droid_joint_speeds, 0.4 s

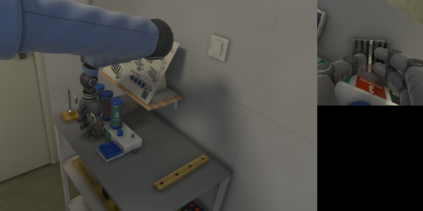R joints 77 23 -110 86 -64 -11 67, 751 -76 37, 0 0 -100, 7 100 0, 13, tips 0 -19 176, 15 17 178, -15 17 178. Torso joints 917. Base. Camera -124 -708 814, 81 28 -51, 37 -92 8

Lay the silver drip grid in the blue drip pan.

[-0.02, 0.00, -0.01, -0.01, 0.03, -0.01, -0.02, 0.97, 0.000, 0.016, 0.002, 0.000, -0.003, 0.001, 0.000, -0.003, 0.001, -0.001, 0.000, 0.000, 0.000]
